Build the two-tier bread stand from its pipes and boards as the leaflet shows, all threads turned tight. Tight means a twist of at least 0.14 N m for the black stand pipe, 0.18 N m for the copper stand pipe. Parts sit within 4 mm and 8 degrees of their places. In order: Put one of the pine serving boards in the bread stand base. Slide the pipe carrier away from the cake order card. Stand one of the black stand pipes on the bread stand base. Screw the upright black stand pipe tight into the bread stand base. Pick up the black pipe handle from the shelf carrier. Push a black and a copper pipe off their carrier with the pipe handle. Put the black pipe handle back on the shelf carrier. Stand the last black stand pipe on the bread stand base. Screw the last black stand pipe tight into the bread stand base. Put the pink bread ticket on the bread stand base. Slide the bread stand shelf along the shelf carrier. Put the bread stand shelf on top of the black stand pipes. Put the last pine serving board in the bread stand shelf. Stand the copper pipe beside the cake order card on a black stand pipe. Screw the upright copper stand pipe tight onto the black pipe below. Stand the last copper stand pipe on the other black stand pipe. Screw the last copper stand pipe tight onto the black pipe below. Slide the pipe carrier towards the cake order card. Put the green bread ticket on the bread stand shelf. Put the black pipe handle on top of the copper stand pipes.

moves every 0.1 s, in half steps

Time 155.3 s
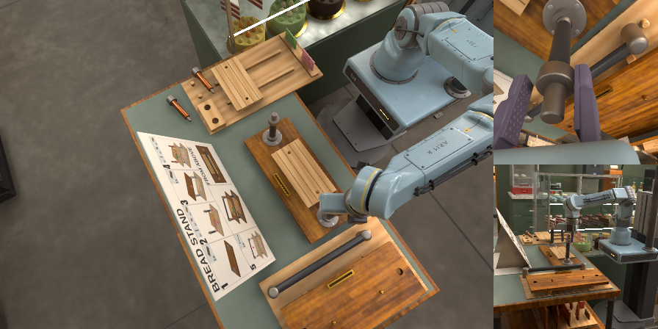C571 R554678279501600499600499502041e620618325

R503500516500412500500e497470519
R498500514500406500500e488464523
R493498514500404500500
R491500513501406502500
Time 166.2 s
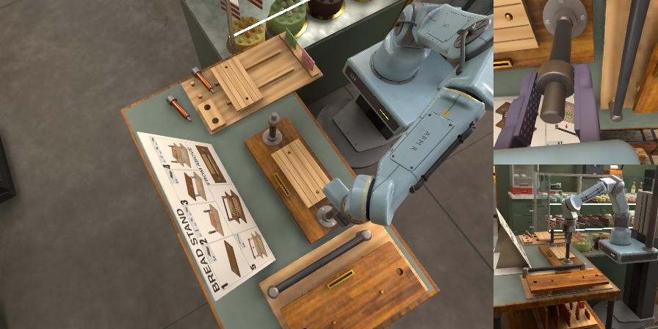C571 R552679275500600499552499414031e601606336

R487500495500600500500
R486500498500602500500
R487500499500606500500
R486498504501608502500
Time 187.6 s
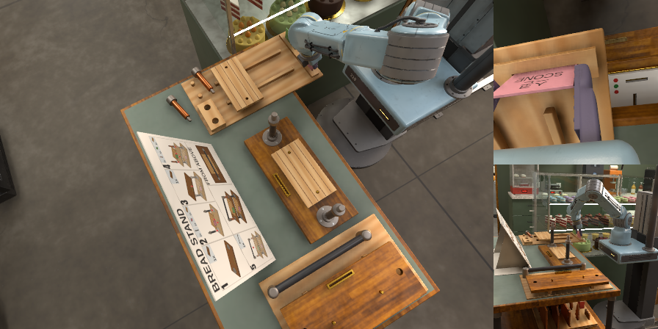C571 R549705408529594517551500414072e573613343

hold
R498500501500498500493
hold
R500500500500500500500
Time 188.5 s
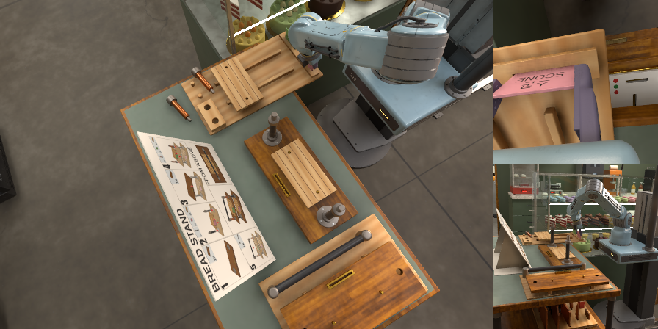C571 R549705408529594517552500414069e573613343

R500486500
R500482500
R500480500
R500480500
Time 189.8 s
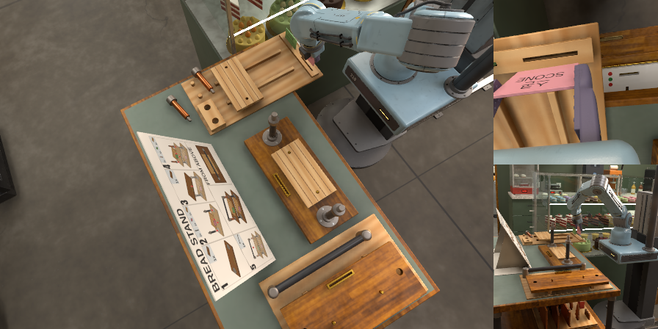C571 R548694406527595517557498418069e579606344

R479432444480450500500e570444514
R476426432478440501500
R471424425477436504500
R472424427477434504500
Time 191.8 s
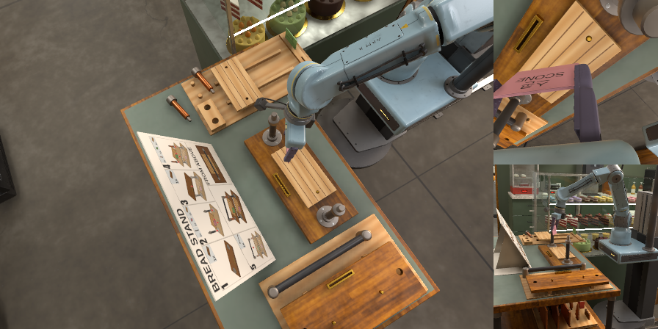C571 R519675328483598489506512599069e599590352

R471580430505436522500
R471578432505438522500
R474572437506444519500
R479556453507456515500
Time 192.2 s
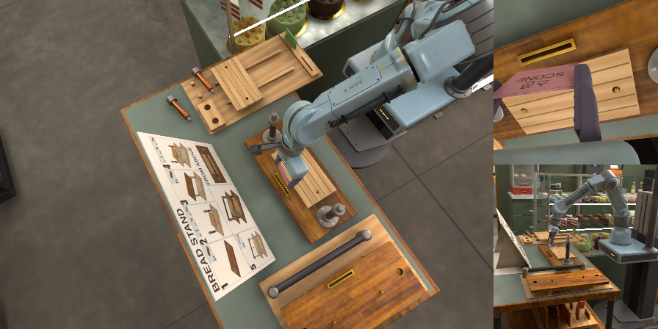C571 R513692312474595483456504590069e592599344

R487536471505472511500
R494518487
hold
R499502503500500500500
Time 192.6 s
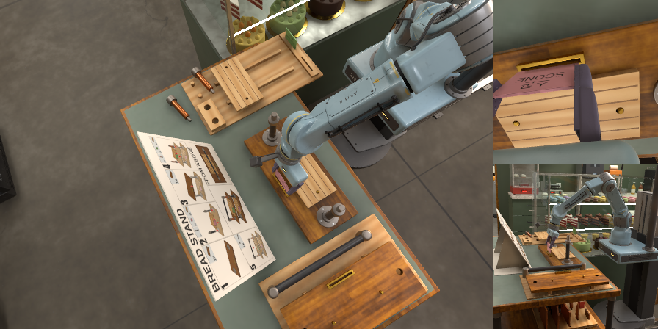C571 R512695309472594482448501586069e590603342

hold
hold
hold
R500504500496500500500
R500506500493500499500
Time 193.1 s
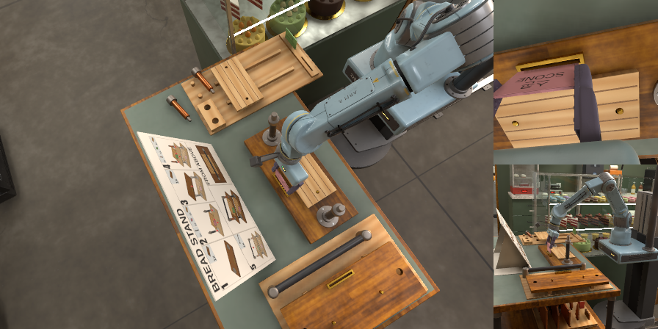C571 R512696309472594481448502585069e589602343

R499508503490498498500
R500508500490498498500
R500506500
R500506500
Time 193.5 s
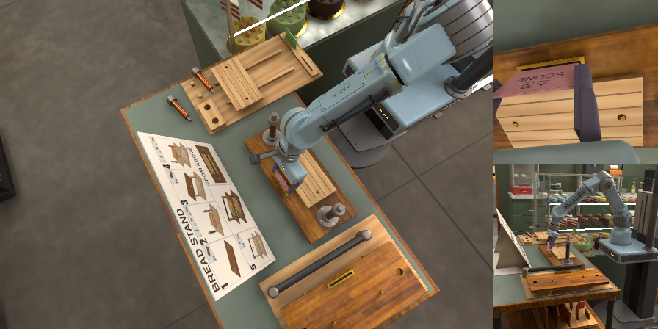C571 R511697309473593476448507585069e586601346

R500508500
R499508503
R501506502501500502500
R500504500503500503500
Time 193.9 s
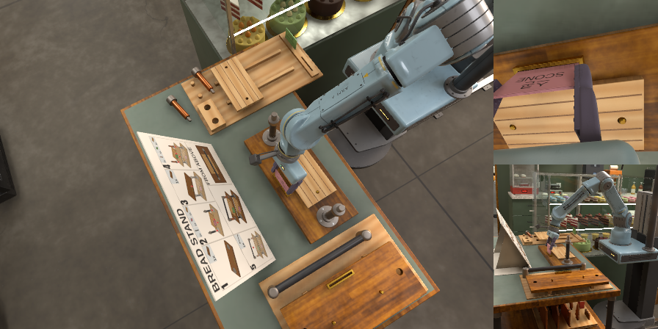C571 R511699310473593476448507585069e585601345

R500502500506500504500
R499502498506500504500
R502502499506500504500
R502506499
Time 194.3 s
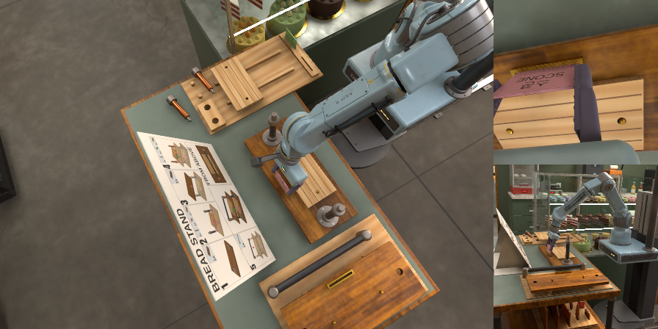C571 R512699309470593480447501585069e588603343

R500506500503500501500
R498506501
R500506500
R500506500
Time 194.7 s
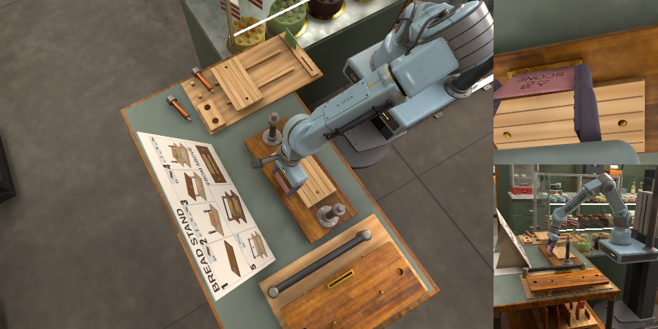C571 R512700309470593481447501585069e588604342

R500500500
hold
hold
hold
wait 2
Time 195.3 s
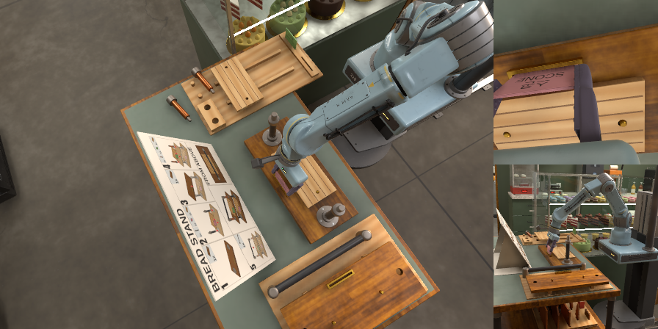C571 R512700309470593481447500585069e588604342

R500500500500500500510
hold
hold
hold
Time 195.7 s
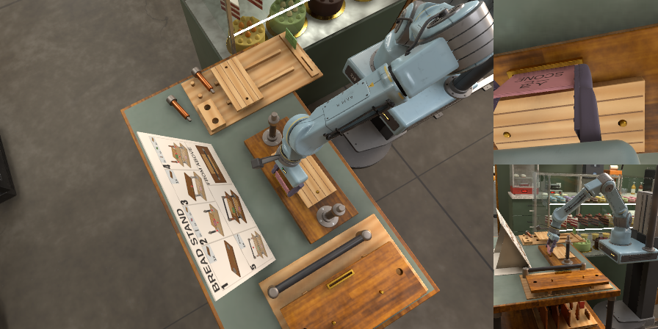C571 R512700309470593481447500585072e588604342

R498500501
hold
R500498500
R500494500
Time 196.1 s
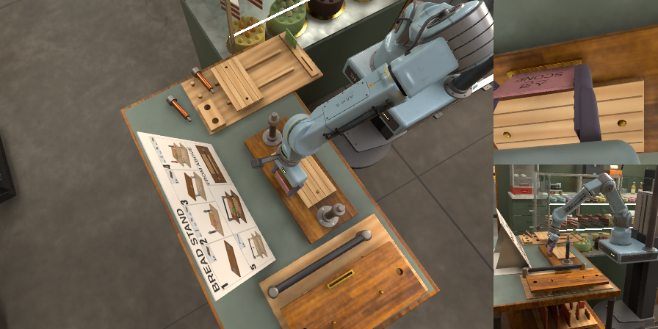C571 R511700309470593481447500585072e588604342

R500486500
R500478500
R502470499
R500466500
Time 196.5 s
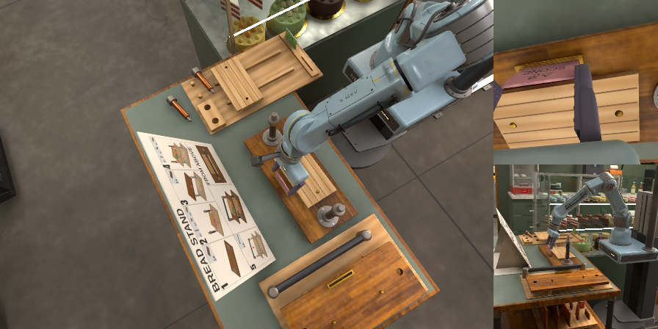C571 R512695309470593481447500585072e590602343

R500468500
R500482500
hold
hold
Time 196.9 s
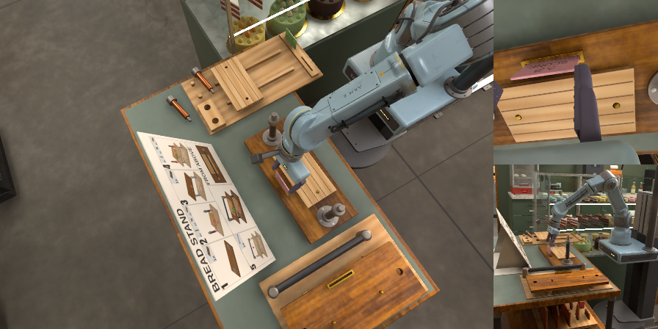C571 R512691309470593481447500585072e591600344

hold
hold
hold
hold
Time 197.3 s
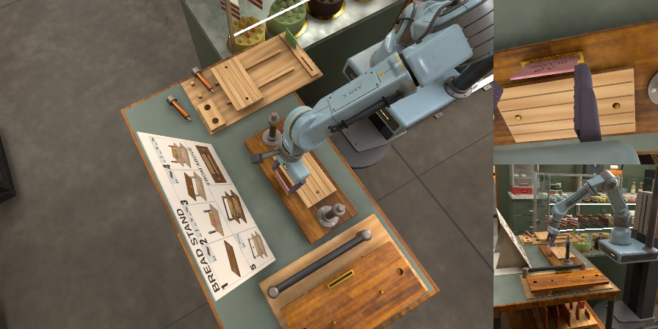C571 R512691309470593481447500585072e591600344

R508494488495500498460
R515484471489498496460
R530470449483496492461
R543458430476494487500
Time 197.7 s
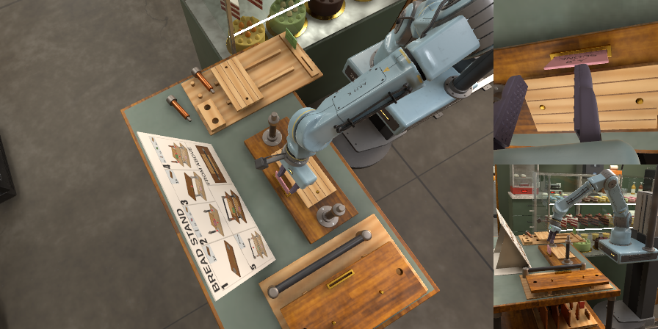C571 R517687301475592471446511583039e592598346

R551452418471492485500
R553448413468492484500
R555448412468492484500
R555446412468492484500
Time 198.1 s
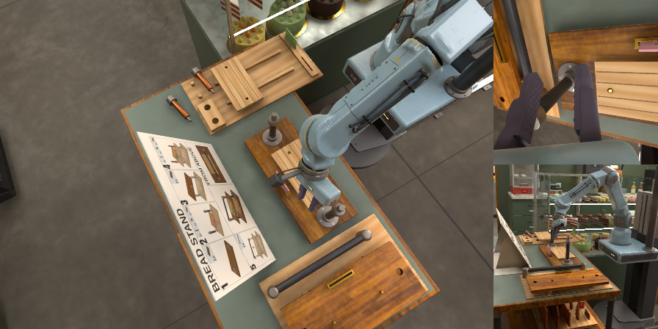C571 R529675283488586450444536575031e592594351

R553448413470492483500
R553448413470492483500
R554448414470492483500
R554446414470492483500
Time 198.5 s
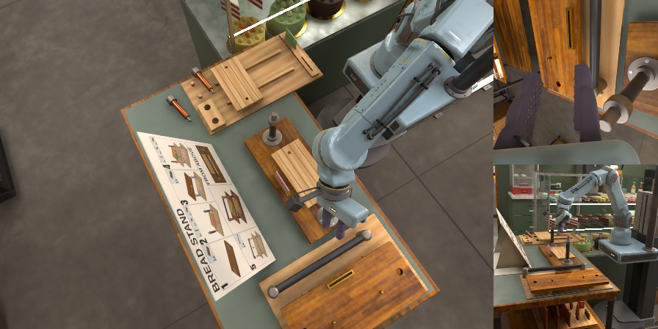C571 R541663264503573432447559561031e591593352

R554444414469492481500
R557446417469494481500
R561446422468496482500
R564446427468498482500
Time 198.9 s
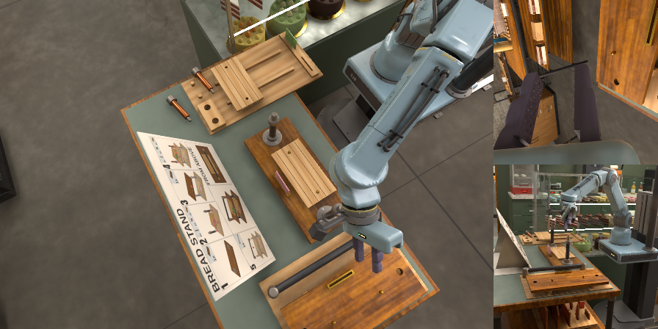C571 R554651246515554417454578543031e590594351

R568448432469500479500
R573448438469502479500
R577448443467504480500
R582448448466506478500
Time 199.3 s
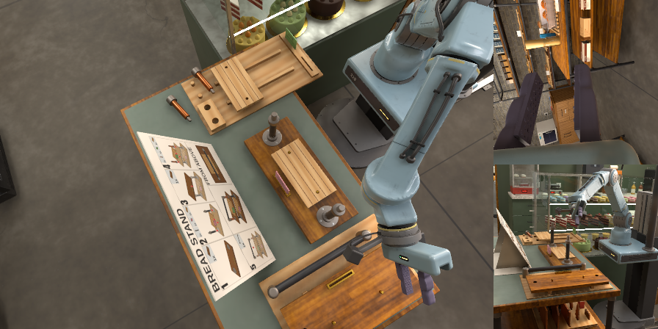C571 R571640233520530407469592523031e591594350

R585448451465508476500
R581452457467510475500
R569466464470512476500
R558478467471516476500
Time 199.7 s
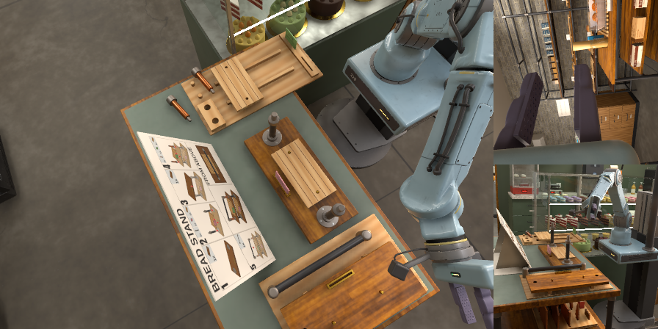C571 R587631225515505401488599503031e597595347

R539496476475520478500
R528510483479522479500
R517518488482526480500
R508528494482530480500
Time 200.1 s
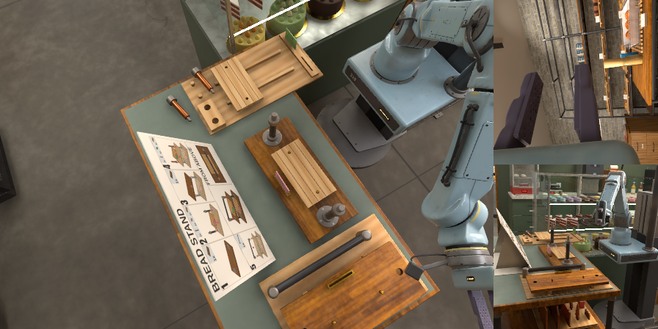C571 R593633221497489401503599489031e604598342

R504540500482534480500
R500554509486536480500
R500564520492540482500
R500574535498542486500
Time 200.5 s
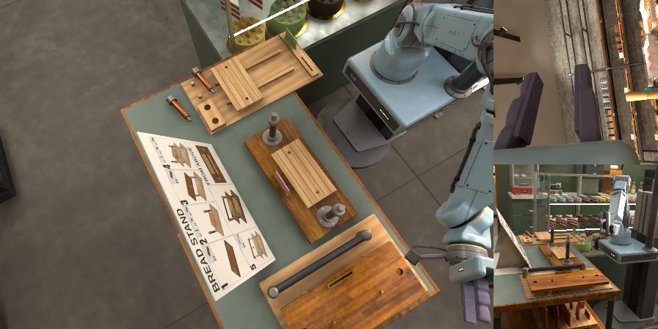C571 R594646224468483407513597479031e612603336

R503582549507540490500
R501586561513538494500
R504590566517538494500
R504592568522536495500
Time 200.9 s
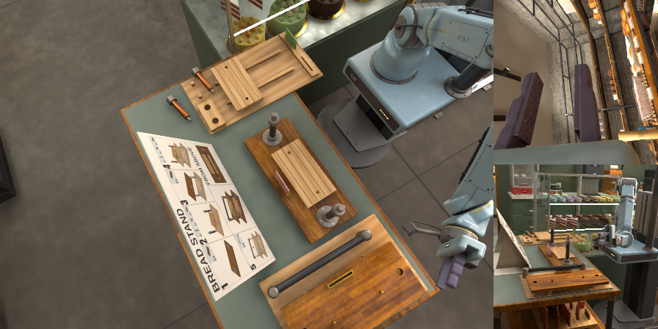C571 R594665238443495418512598486031e621606333

R503590571522536495500
R503592571523536492500
R504592568523534492500
R504588568523534492500
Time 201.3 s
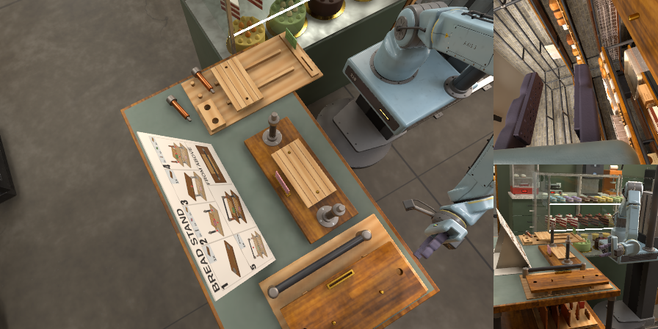C571 R595685253424511435514599500031e629610330

R506588567523534492500
R507572554519528494500
R504550538513518494500
R502528523507510497500
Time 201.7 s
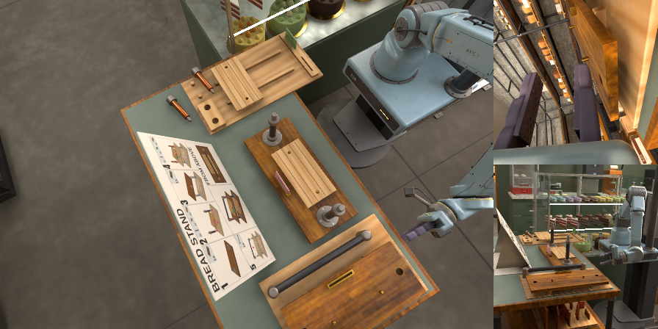C571 R596698264415521451519598509031e634616327

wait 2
R499500498
hold
R500500500
R500500500
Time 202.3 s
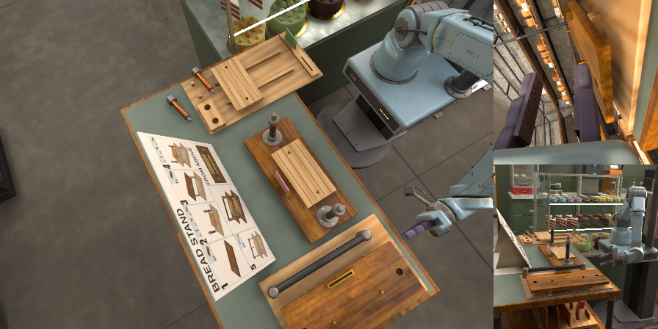C571 R596699264415522452519598510031e634617327

R500506496
R502514490
R504526480501500497500e493524485
R506534473e491534480
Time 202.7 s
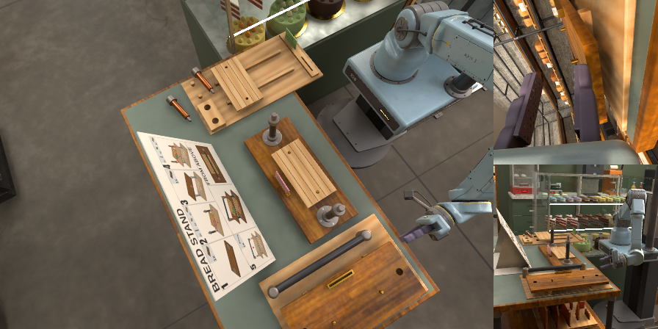C571 R597703261415523452520597510031e634620325

R505538472502498499500
R501536473
R493524479
R482512484499500498500
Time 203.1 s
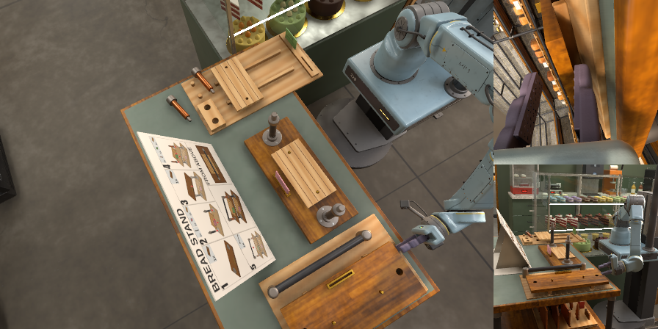C571 R596710256415523452520597511031e633627321

R479506488
R477504488
R476502487
R477500488
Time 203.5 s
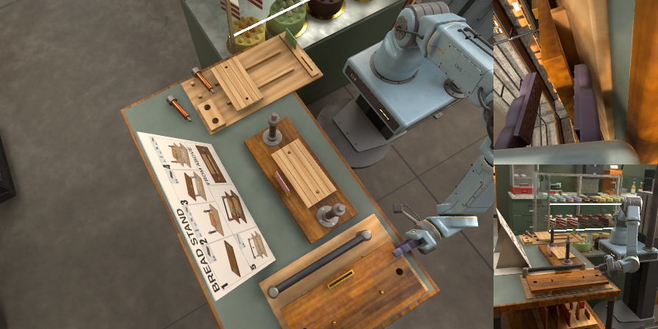C571 R591710253416523452521597511031e629629320

R486502493
R491502495
hold
R497500499
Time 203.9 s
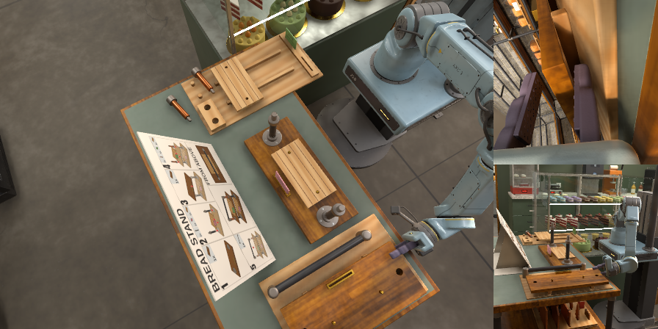C571 R590710252416523452521597511031e628629320

R497492497498500505500
R494482496494500511500
R494476496491500515500
R495476498491500515500
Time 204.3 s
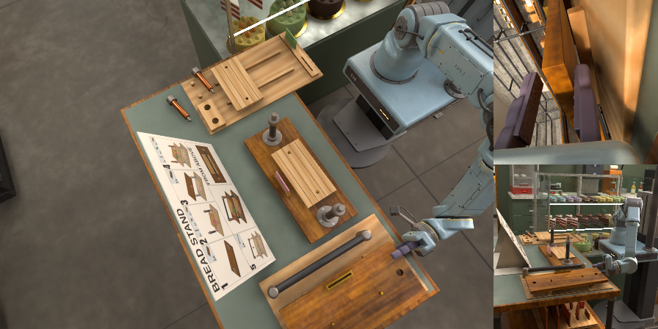C571 R589707251414514451513599506031e630630319

R497480497494500511500
R497486499496500506500
hold
R499498498
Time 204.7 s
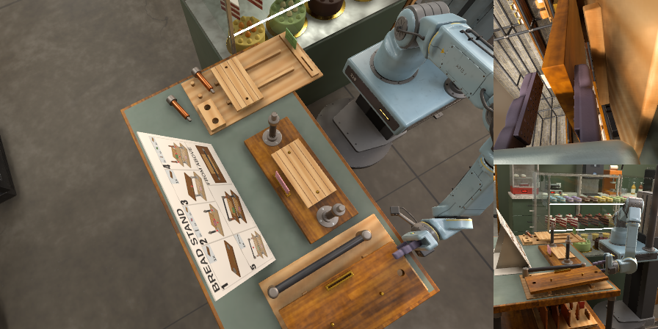C571 R588704251414509451509600504031e632631319

R494500496
R489500494
R483500492
R482502490
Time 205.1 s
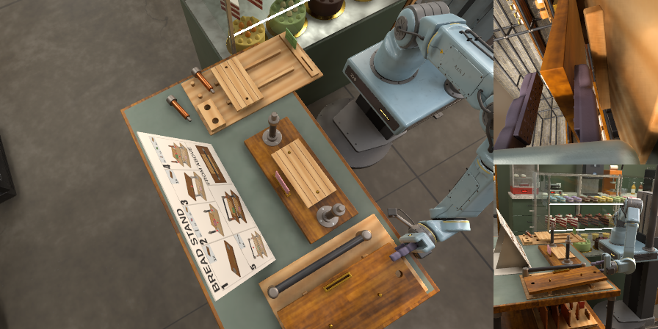C571 R586705250414509451509600504031e630631319

R482502490
R485500491
R489500494
hold
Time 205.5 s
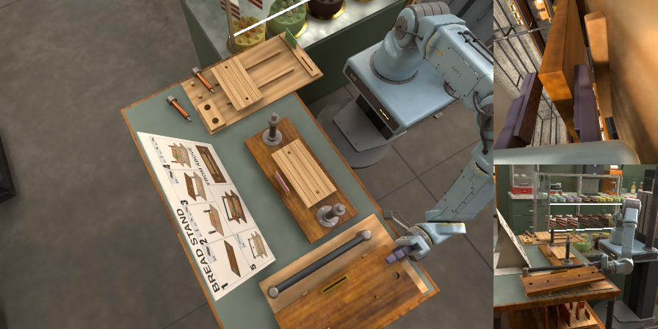C571 R583705248414509451509600504031e628632318

R497500499
R499500498500500500469
hold
R500500500
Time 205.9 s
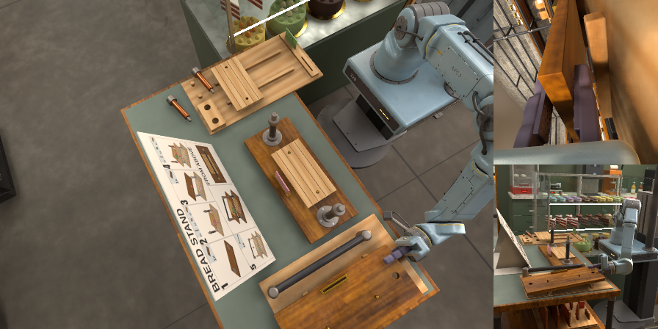C571 R583705248414509451509600504014e628633318

hold
hold
hold
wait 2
R503500503
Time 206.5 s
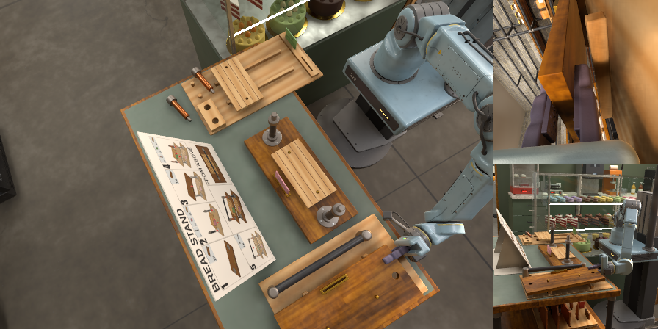C571 R583705248414509451508600503014e628633318

R507500506
R515500509
R522500510
R525500513
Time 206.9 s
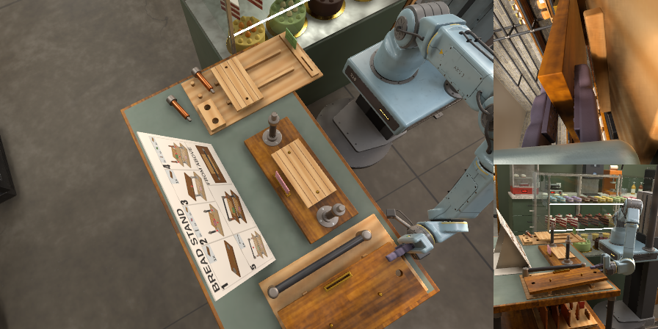C571 R586705250413508451508600503014e630632319

R526500514
R526500514
R528500514
R526502514
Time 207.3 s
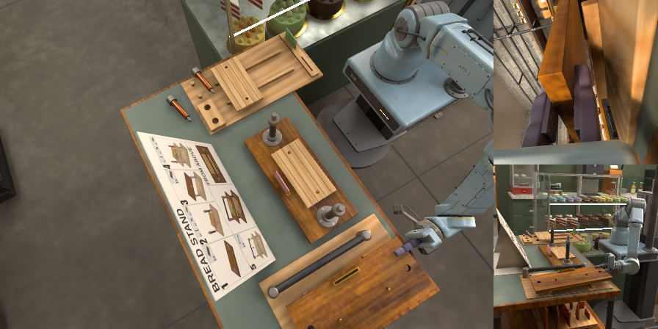C571 R591705253413508451507600503014e634631320

R524502513501498497500
R522504510500500500500e508498503
R519506509500500500500
R517508508500498500500
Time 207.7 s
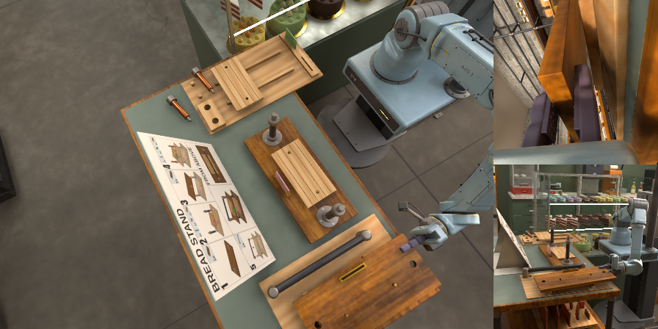C571 R596706256413506451505600502014e637632320

R518510510500498500500
R517510508499500503500
R515510509
R515506509500500500500
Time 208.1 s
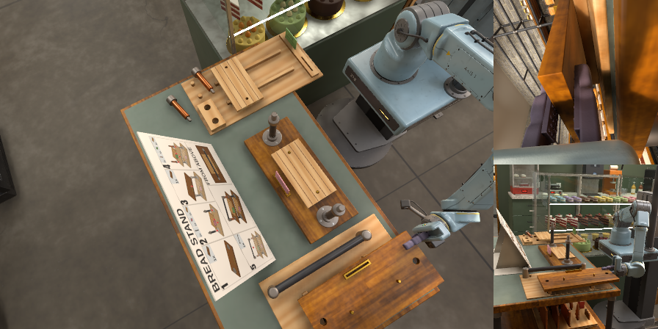C571 R599708257413503451503600501014e641634320

R514506507498500501500
R511506504
R508504503500498500510
hold
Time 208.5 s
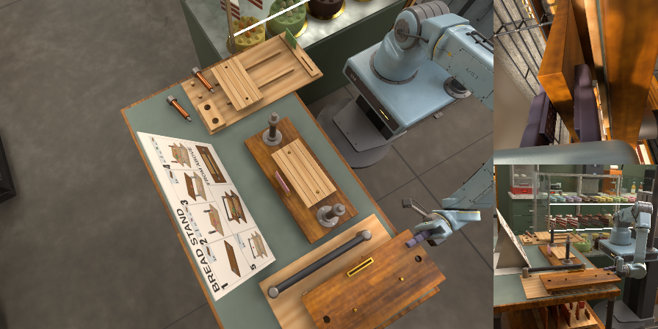C571 R601709259413501451502600500019e644636320

hold
hold
hold
R498502501
R498504501
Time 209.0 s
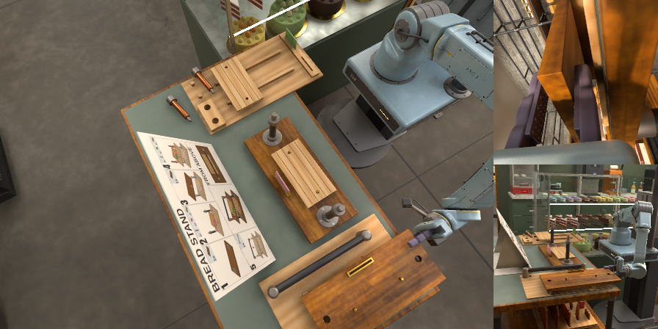C571 R601709259413502450502600500024e644635320

R494504496
R490502493
R486502493
R486500493
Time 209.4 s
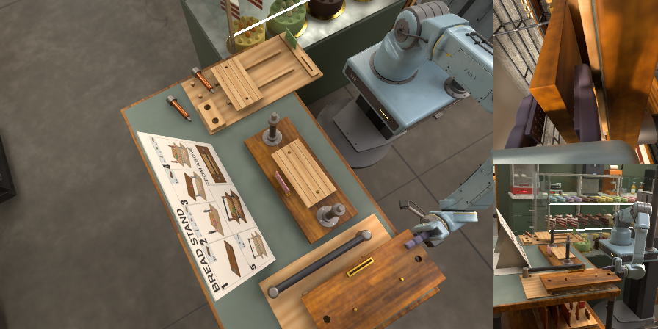C571 R599710257413502450502600500024e643636319

R489500494
R494500496
R497500497
hold
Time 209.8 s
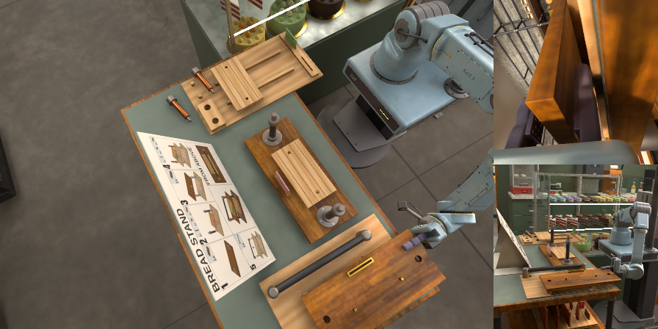C571 R598710256413502450502600500024e641637319

R500496500
R501492502500500500476
hold
hold
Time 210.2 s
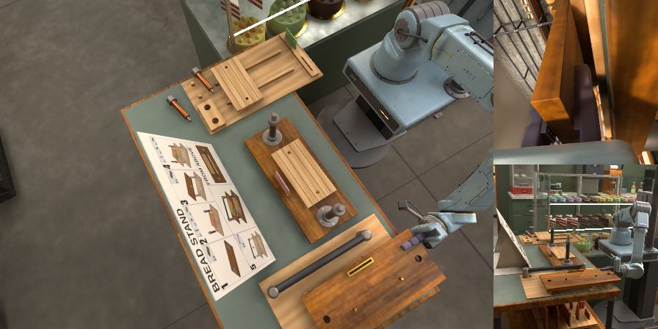C571 R598709257413502450502600500014e641636319

hold
hold
hold
R502496499
R502490499
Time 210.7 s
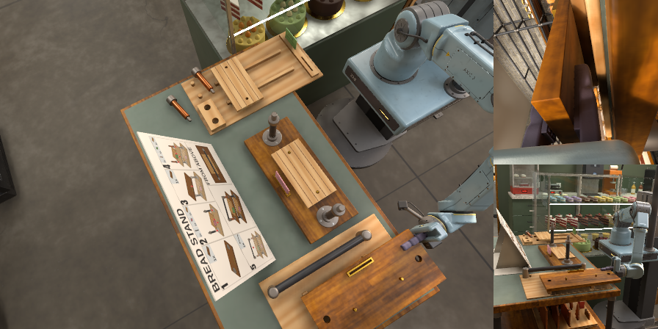C571 R598709257413502450502600500014e641636319

R502480499
R501472502
R503464501
R501460502494500505500
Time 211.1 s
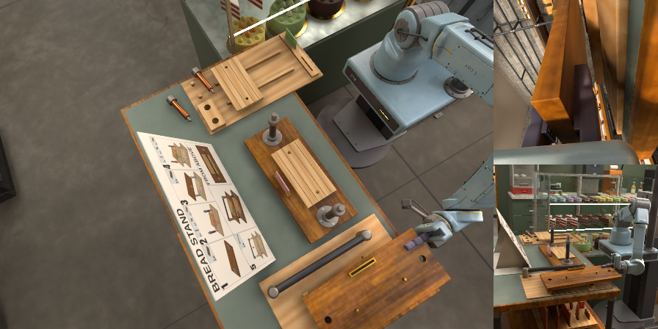C571 R598704257413505450504600502014e640630321

R503458501493500508500
R503460501
R503462501
R501468502
